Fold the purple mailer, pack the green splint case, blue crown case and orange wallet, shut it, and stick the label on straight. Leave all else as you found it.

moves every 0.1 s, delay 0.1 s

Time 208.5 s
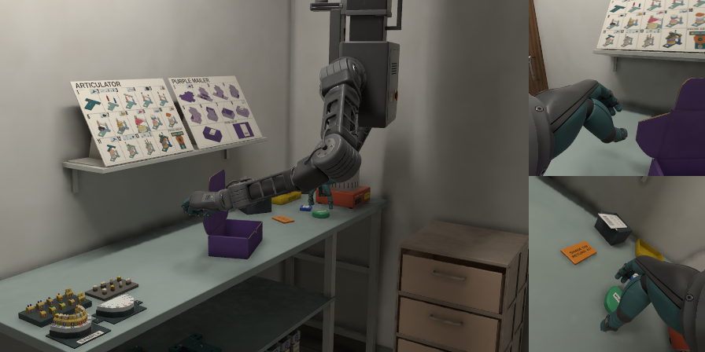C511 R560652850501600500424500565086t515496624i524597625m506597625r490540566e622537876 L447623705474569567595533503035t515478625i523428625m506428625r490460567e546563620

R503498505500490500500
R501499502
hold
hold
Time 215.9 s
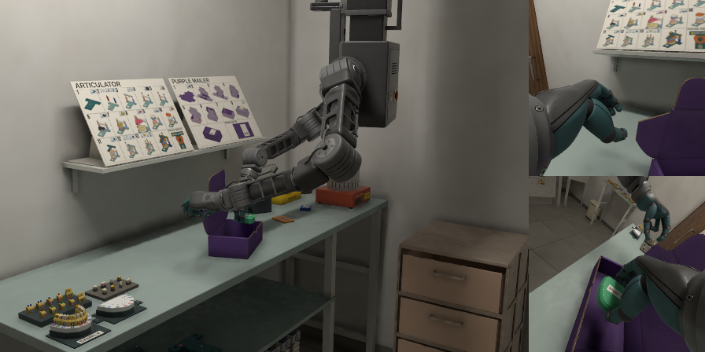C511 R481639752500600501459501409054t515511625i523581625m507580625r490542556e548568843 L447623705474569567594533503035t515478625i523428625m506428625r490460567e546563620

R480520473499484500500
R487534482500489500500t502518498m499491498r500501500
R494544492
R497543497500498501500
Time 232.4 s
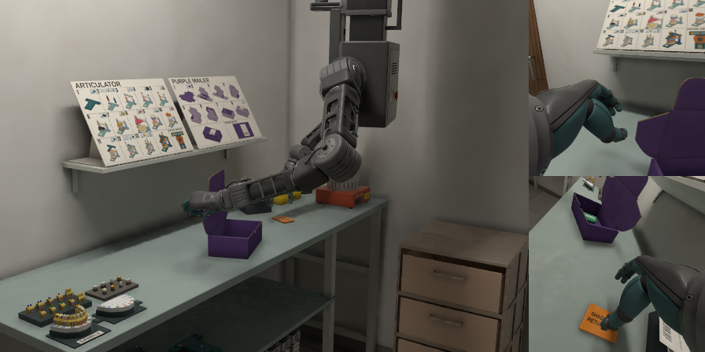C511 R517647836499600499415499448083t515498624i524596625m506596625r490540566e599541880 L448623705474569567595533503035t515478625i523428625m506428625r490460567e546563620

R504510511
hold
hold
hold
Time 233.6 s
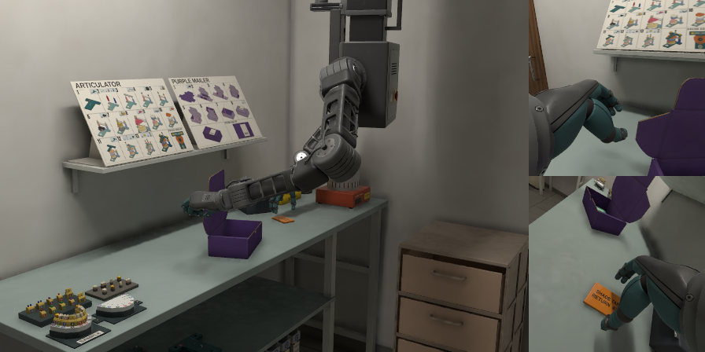C511 R520655843499600499419499442083t515498624i524596625m506596625r490540566e596541880 L447623705474569567594533503035t515478625i523428625m506428625r490460567e546563620

R499512499500503500500
R499519498500503500500
R499519499t500504500i500498500m500498500
R500514500t500501500i500500501
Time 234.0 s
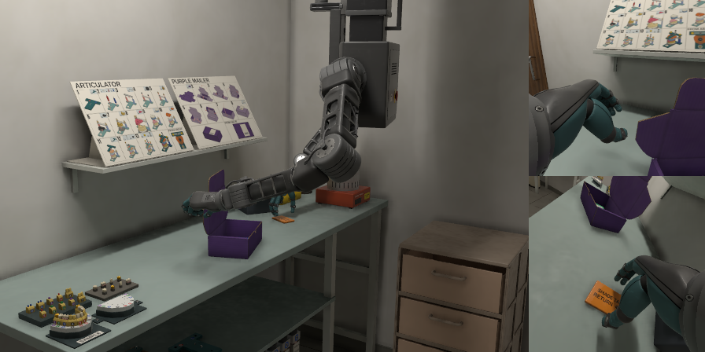C511 R520659842499600499417499444073t515502625i524590625m506590625r490540566e594544879 L447623705474569567594533503035t515478625i523428625m506428625r490460567e546563620

Ri500501500
hold
hold
Rm500501500
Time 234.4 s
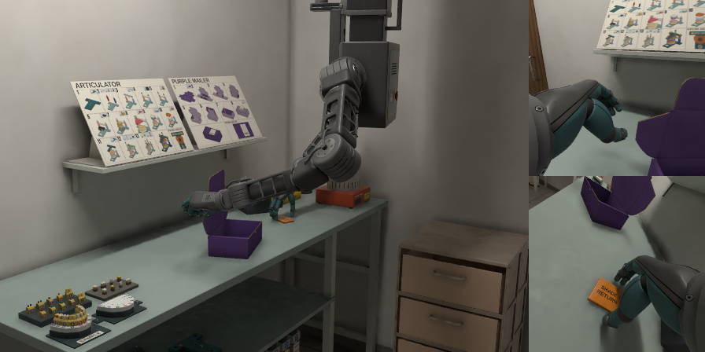C511 R520663842499600499417499444071t515504625i524590625m506590625r490540566e594547878 L447623705474569567594533503035t515478625i523428625m506428625r490460567e546563620

R500501500i500499500
R500504500
R500507500
R500507500
R500506501
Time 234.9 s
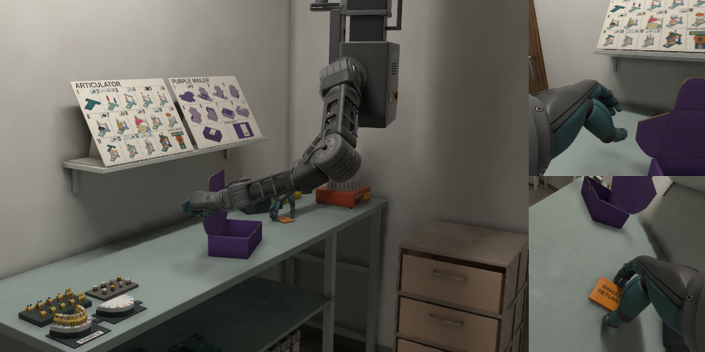C511 R520664842499600499417499444072t515504624i524590625m506590625r490540566e594548877 L447623705474569567595533503035t515478625i523428625m506428625r490460567e546563620

R501506500
Rt498501500
R502504498t497501500
Rt496501500
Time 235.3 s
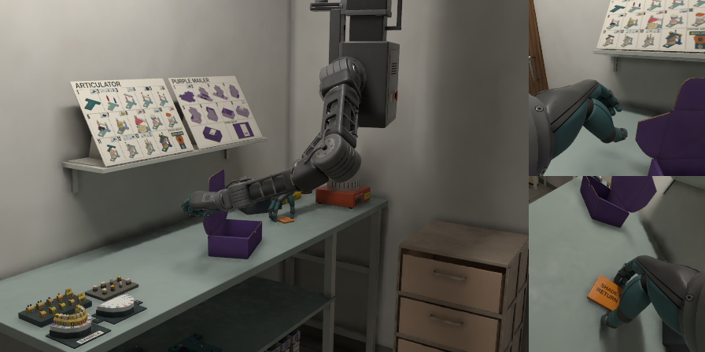C511 R519664843500600499417499444072t518503624i524590625m506591625r490540566e594548877 L447623705474569567594533503035t515478625i523428625m506428625r490460567e546563620

Rt495501500m500499501
hold
Rt494501500
Rm500499501
hold
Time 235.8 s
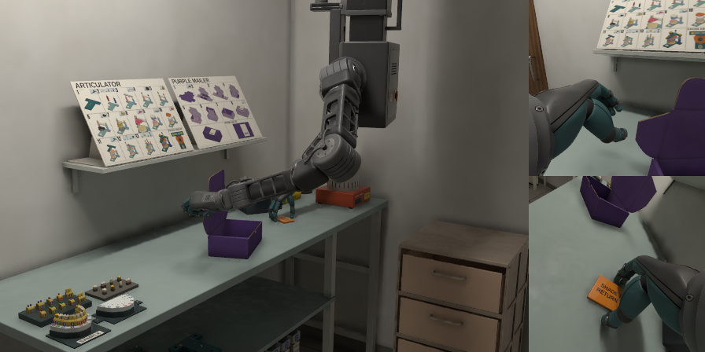C511 R519664843499600499417499444072t516503624i524590625m506590625r490540566e594548877 L447623705474569567594533503035t515478625i523428625m506428625r490460567e546563620

Rt498506500i500494500m500495500
R503503499t499506500
Rt500506500i500495500
R502504498t500506500i500495500m500495500
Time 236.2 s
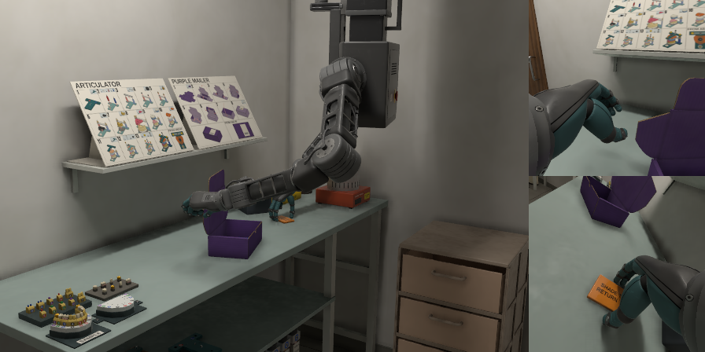C511 R519664843499600500417499444066t515505624i524585625m506587625r490540566e594548877 L447623705474569567594533503035t515478625i523428625m506428625r490460567e546563620

R501504497t500506500i500495500m500495500
Ri500495500
Rt499507500i500495500m500495500
R502503497i500495500m500495500
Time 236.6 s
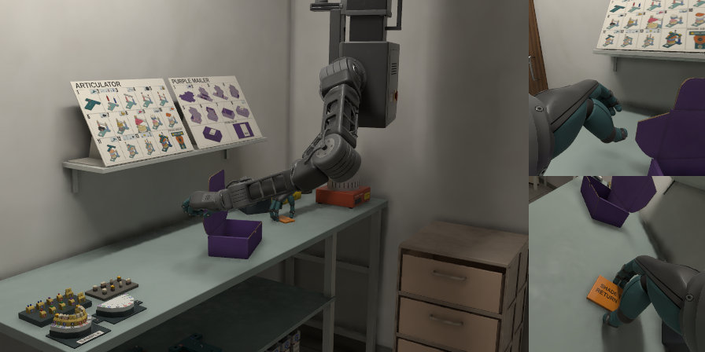C511 R519664843499600500417499444061t515506624i524580625m506583625r490540566e594548877 L447623705474569567594533503035t515478625i523428625m506428625r490460567e546563620

Rt500507500i500495500
Rt500507500i500495500m500496500
R501504497t500502500i500495500m500496500
Ri500495500m500496500
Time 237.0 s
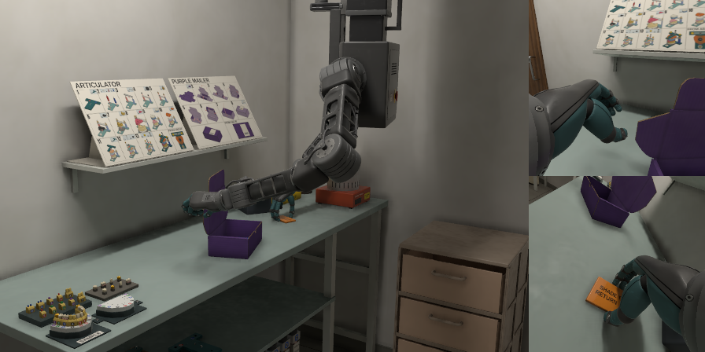C511 R520664843499600499417499444054t515509624i524577625m506578625r490540566e594548877 L447623705474569567594533503035t515478625i523428625m506428625r490460567e546563620

Ri500495500m500496501
Ri500495500m500500501
Ri500494500m500501500
Rt500506501i500499500m500499500
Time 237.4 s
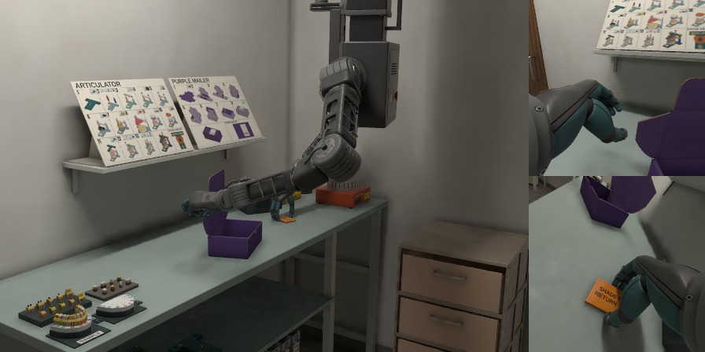C511 R519664843499600499417498444053t515507624i524574626m506575625r490540566e594549877 L447623705474569567594533503035t515478625i523428625m506428625r490460567e546563620

R503505498t501510500i499497499m500497499r500500499
Rt501515500i499495499m500494499r500500497
Rt501515500i499493499
Rm500494499r500500497
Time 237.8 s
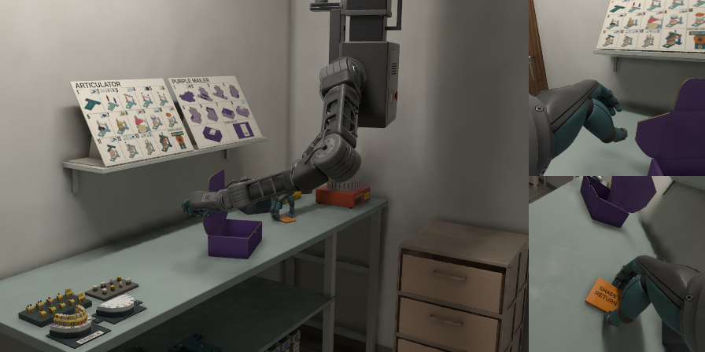C511 R519664843499600499417499444051t515508624i524574625m506575625r490540564e594548877 L447623705474569567594533503035t515478625i523428625m506428625r490460567e546563620

R502504498r500500497
Rt500515499
Rr500500497
R502504497
Ri499493499r500501497
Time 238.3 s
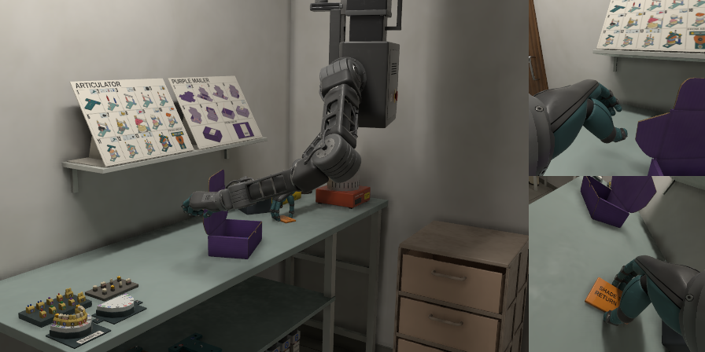C511 R519664843499600499417499444051t515508624i524574626m507574625r490540561e594548877 L447623705474569567594533503035t515478625i523428625m506428625r490460567e546563620

hold
hold
R501498498500500500500r500501498
R502494498
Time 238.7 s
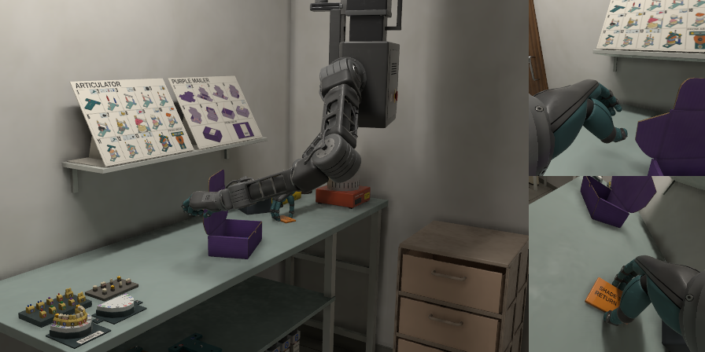C511 R519664843499600499417499444051t515509624i524574626m507574625r490541558e594548877 L447623705474569567594533503035t515478625i523428625m506428625r490460567e546563620

R501484498
R500474498
R495461489500498500500
R490455478500495500500
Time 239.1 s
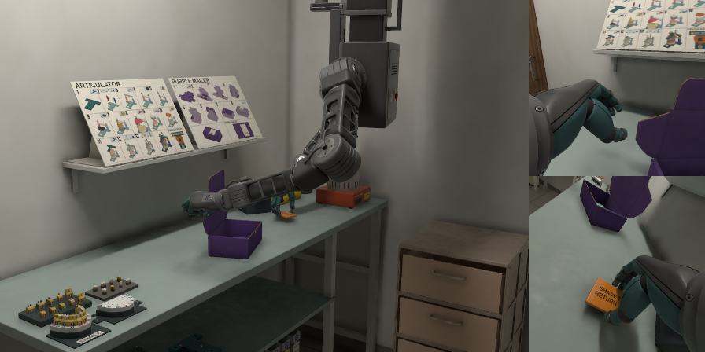C511 R520657842499600500417499444051t514509624i524574626m507575625r490542556e594543879 L447623705474569567594533503035t515478625i523428625m506428625r490460567e546563620

R485458466500493500500
R481468458499491500500
R478480450499489500500
R475490446500488500500e466515493
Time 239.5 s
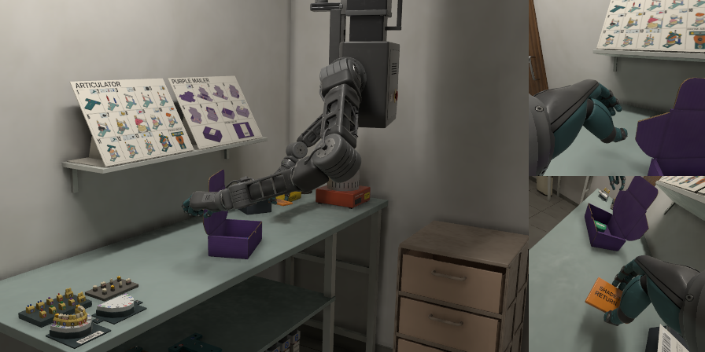C511 R513642828499600499424499436050t514509624i524574626m507575625r490542556e594538881 L448623705474569567595533503035t515478625i523428625m506428625r490460567e546563620

R475495444500488500500
R474496445500488500500
R475497445500488500500
R474497445500488500500
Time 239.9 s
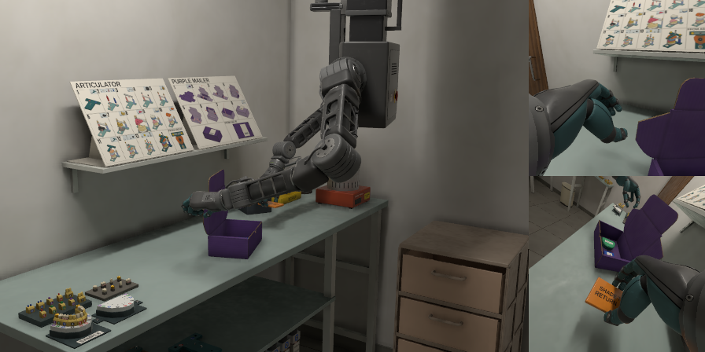C511 R504639809499600499434499425050t514509624i524574626m507575625r490542556e579545877 L447623705474569567594533503035t515478625i523428625m506428625r490460567e546563620

R474497445500488500500
R474497445500488500500e453513472
R475499445500488500500e454511468
R475499445500488500500e455510464
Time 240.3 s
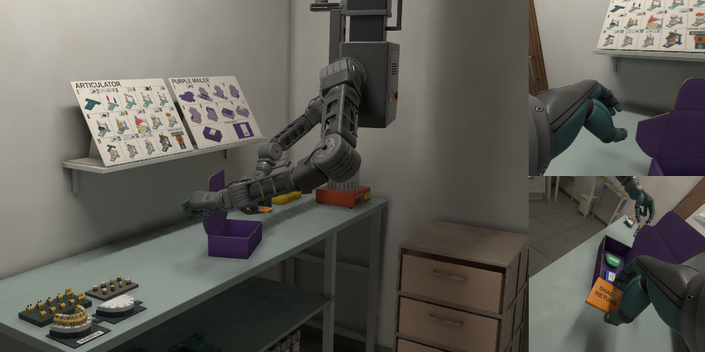C511 R493638784500600499449500414050t514509624i524574626m507575625r490542556e561552868 L447623705474569567594533503035t515478625i523428625m506428625r490460567e546563620

R475500445500488500500e458510461
R474500445500488501500e460509457
R474500445500488501500e463508453
R475500446500489500500e467507450
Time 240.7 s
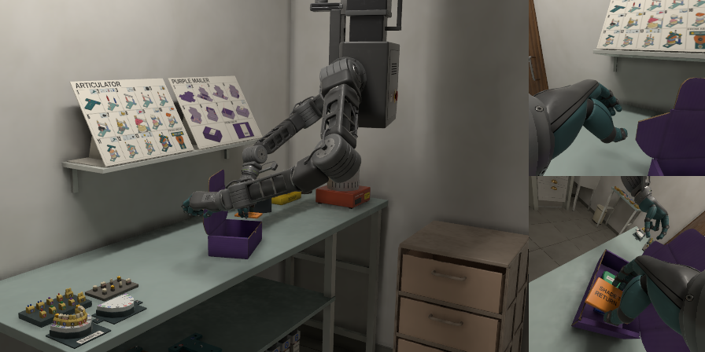C511 R482638762500600500464499407050t514509624i524574626m507575625r490542556e544556852 L447623705474569567594533503035t515478625i523428625m506428625r490460567e546563620

R477508451500490500500e473510448
R480518458500491501500
R488532474500494501500
R496539489
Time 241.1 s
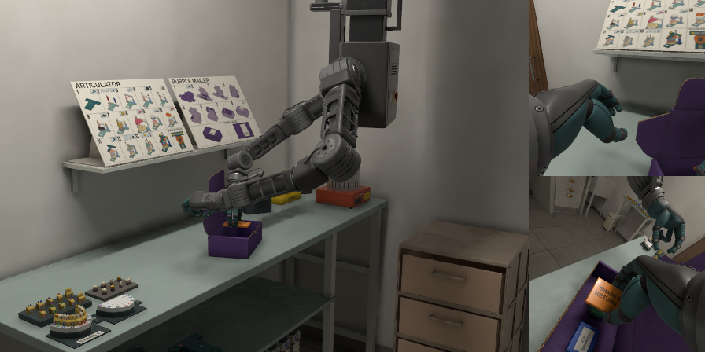C511 R474643743500600499478499403050t514509624i524574626m507575625r490542556e533560831 L447623705474569567594533503035t515478625i523428625m506428625r490460567e546563620

R500537500
R500528501
R499515500
hold
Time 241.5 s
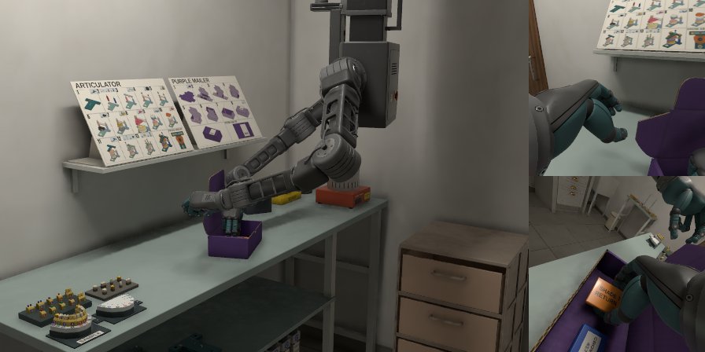C511 R473656742500600499478499402050t514509624i524574626m507575625r490542556e534567821 L447623705474569567594533503035t515478625i523428625m506428625r490460567e546563620

hold
hold
hold
Rt501508500i500496500m500497500r500501500
Rt500501500i500499500m500499500r500501500
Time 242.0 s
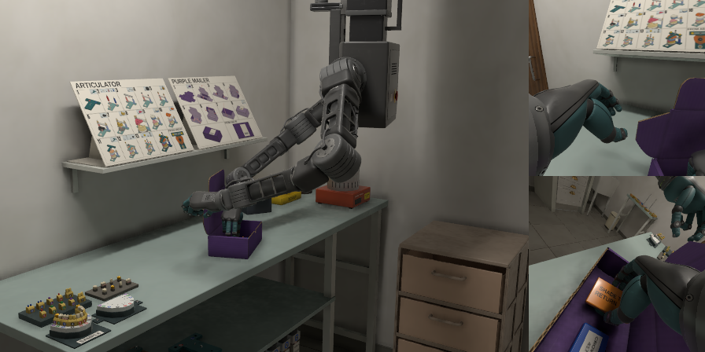C511 R473657742500600499478499402051t514509624i524574626m507575625r490542556e535568820 L447623705474569567594533503035t515478625i523428625m506428625r490460567e546563620

Rt500498500i500502500m500502500r500499500
Rt500496500i500504500m500504500r500499500
Rt500492500i500514500m500513500r500499502
Rt500492500i500515500m500514500r500499505
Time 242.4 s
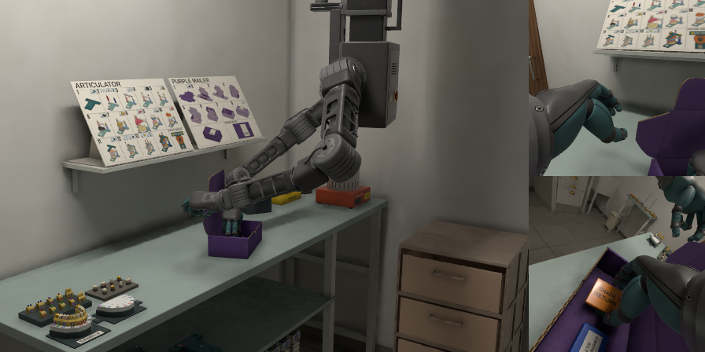C511 R473657742500600499478499402057t514506624i524577626m507578626r490542556e535568820 L447623705474569567594533503035t515478625i523428625m506428625r490460567e546563620

Rt500498500i500511499m500510499r500498506
Rt501502500i500504499r500499506
Rr500500505
R499499501501500500500
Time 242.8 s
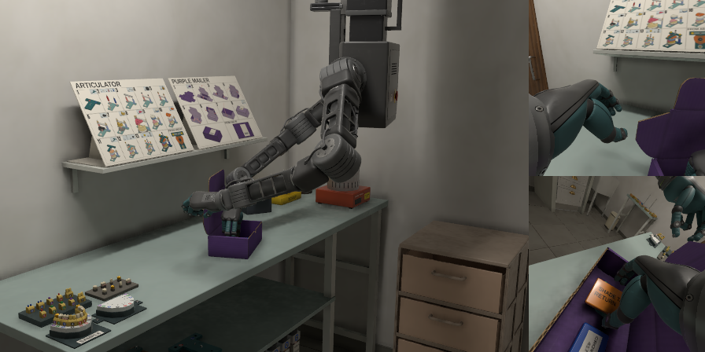C511 R473657742500600499478499402073t515502624i524590625m507590625r490540563e535568820 L447623705474569567594533503035t515478625i523428625m506428625r490460567e546563620

R498492502t500501500r500500502
R499481501
R501467502500500499500e492482520
R504455505
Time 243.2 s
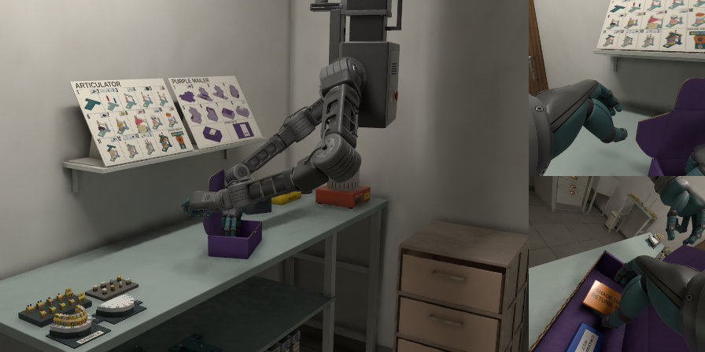C511 R473653742500600500478500402072t515503624i524590625m507590625r490540566e534566822 L447623705474569567594533503035t515478625i523428625m506428625r490460567e546563620

R510454514
R523467529
R533482542
R537489548e527487553
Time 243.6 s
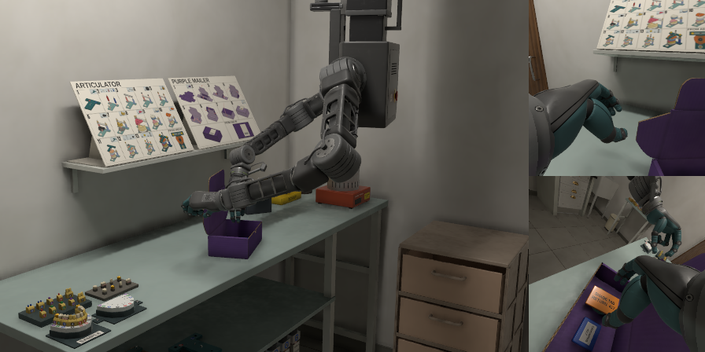C511 R479636750500600501478501402072t515503624i524590625m507590625r490540566e534557836 L447623705474569567594533503035t515478625i523428625m506428625r490460567e546563620

R536490547e530485549
R536490546e534485546
R530492538e530488535
R517496522
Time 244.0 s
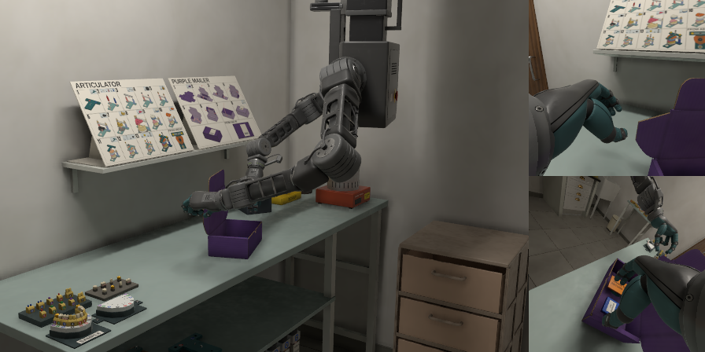C511 R493632769500600500478500402072t515503624i524590625m507590625r490540566e546552857 L447623705474569567595533503035t515478625i523428625m506428625r490460567e546563620

hold
hold
hold
R500500500
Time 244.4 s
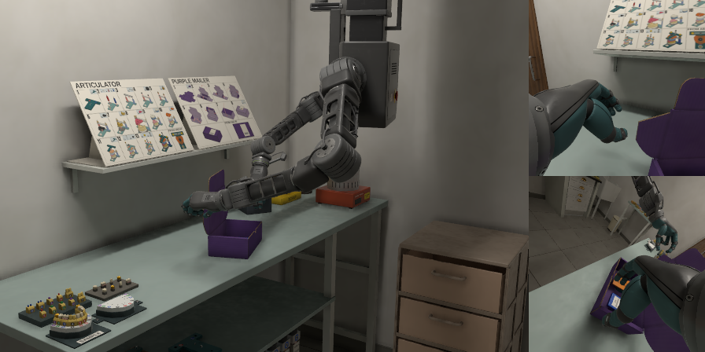C511 R496631772500600500478500402072t515503624i524590625m507590625r490540566e551550862 L447623705474569567594533503035t515478625i523428625m506428625r490460567e546563620

R500499498498501500500
R500496494494504499500
R499491489488508498500
R495485485481514497500
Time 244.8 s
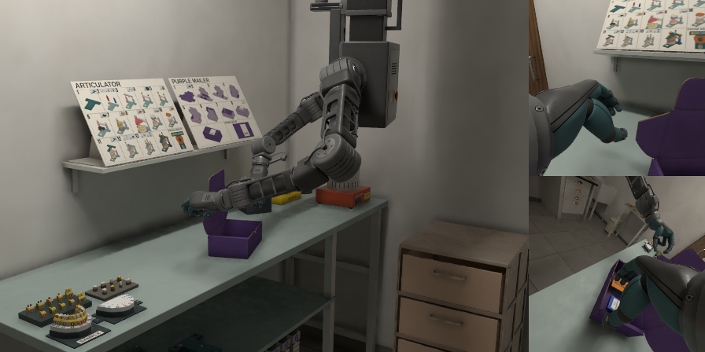C511 R496630771501600495475496403072t515503624i524590625m507590625r490540566e551551862 L447623705474569567594533503035t515478625i523428625m506428625r490460567e546563620

R490479486475520496500
R484474492471526496500
R476471504469531496500
R469472519469537496500e539515509
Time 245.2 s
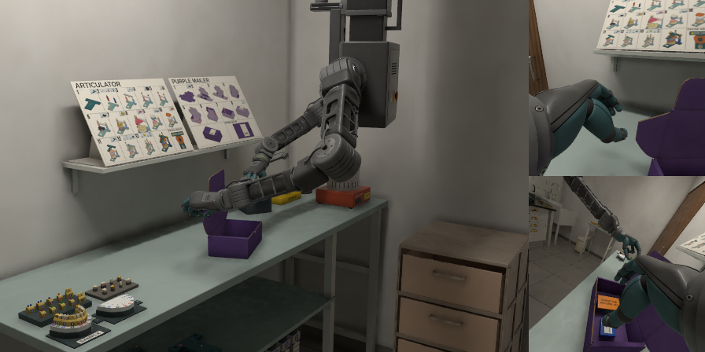C511 R491621765499592461448466422072t515503624i524590625m507590625r490540566e560556864 L447623705474569567595533503035t515478625i523428625m506428625r490460567e546563620

R465476537472541495500e540511509
R466483555476544494500e541508509
R471492568480544493500e542507507
R479501574484542493500e540504506
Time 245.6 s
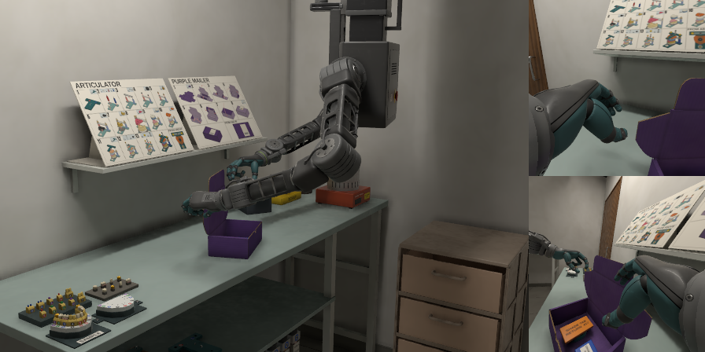C511 R478612777479576438418452469072t515503624i524590625m507590625r490540566e575560868 L447623705474569567594533503035t515478625i523428625m506428625r490460567e546563620

R485508580487542491500e538502505
R495514578490537490500e534499505
R501512558494527492500e523498503
R503510543496520494500e516498502
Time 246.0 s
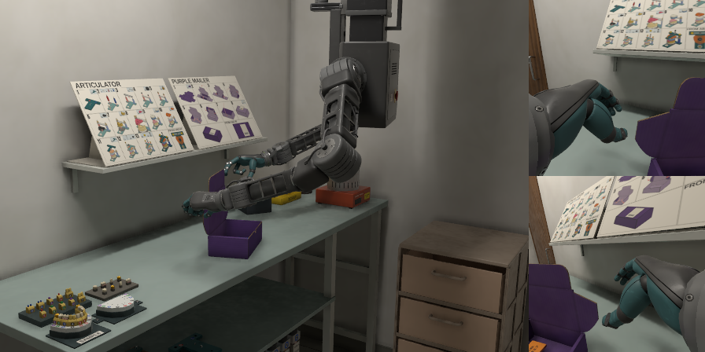C511 R472615810452568444412462529072t515503624i524590625m507590625r490540566e589561870 L448623705474569567595532503035t515478625i523428625m506428625r490460567e546563620

R503506526498512496500e510499501
R502503511
hold
hold
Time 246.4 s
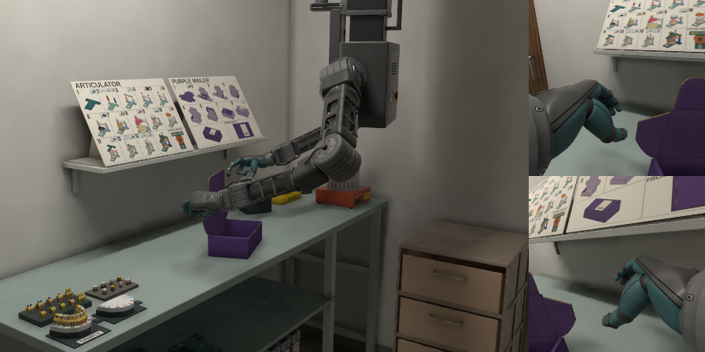C511 R473617819448569450416468543072t515503624i524590625m507590625r490540566e594560871 L447623705474569567595533503035t515478625i523428625m506428625r490460567e546563620

hold
R498502491t500511500i500488500m500489500 L501502505500499500500t500494500i500504500m500505500
R495505483t500512500i500487500m500488500 L502503509
R494507478t500511500i500488500m500488500 L503503512500498500500i500504500
R495507478500501499500t500510500i500488500m500488500 L503503512t500497499i500501500
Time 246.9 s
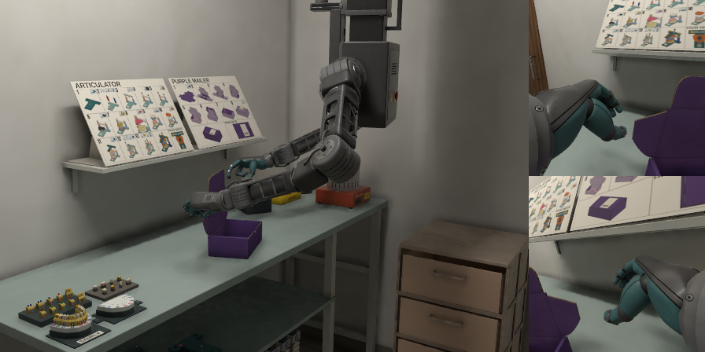C511 R472618815448569450416467543052t515513624i524579625m507580625r490540566e593562869 L448624707473569567594533504026t515473625i523432625m506432625r490460567e546564621

R495507478t500510500i500488500m500488500 L504504513500498500500t501488497i500505499m500505498r500499498
R495506478t500509500i500490500m500490500 L503503512t500496499i500501500m500502500r500499499
R494507478t500509500m500495500 L503503512500499500500t501490498i500505499m500505499r500499498
R495507478t500503500m500498500 L503503512500499499500t499506501i500498500m500498501r500500501
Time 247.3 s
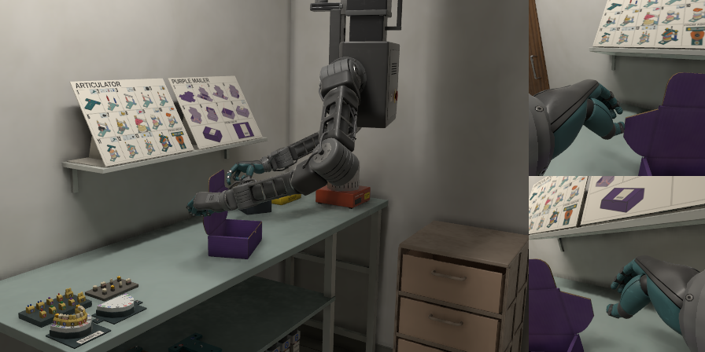C511 R470621806448570450416468544029t515523625i524567625m507567625r490540566e588566866 L449625712471569566594533507015t516466623i523435625m506436624r490459565e545566623

R495507479t500504500m500499500 L503504512500498499500t499506502i500500501
R495506479t500503499i499498500m500497500 L503503511t499508502
R495506478t500501500i499500500m499500500 L503504512500498500500e497506505
R495507478t500501500i500501500 L503503512e497506506
